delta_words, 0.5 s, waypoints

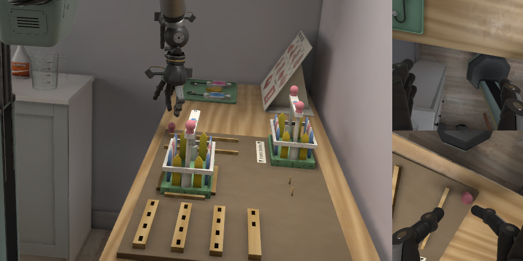R -39 531 1774, 0 100 -1, -42 1 91, 41, tips 0 -30 145, 23 102 129, 0 29 147, -23 103 129. L -78 403 2101, 0 100 0, 2 0 -100, 126, tips 0 76 145, 23 -74 147, 0 -74 147, -23 -74 147. Base. Camera 631, 2 32 95, 100 -7 0

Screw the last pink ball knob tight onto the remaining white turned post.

R left 4 down 30 away 30 ccw 9 open 1t500500500i500499501m500501500r500500500 L right 0 B500500500
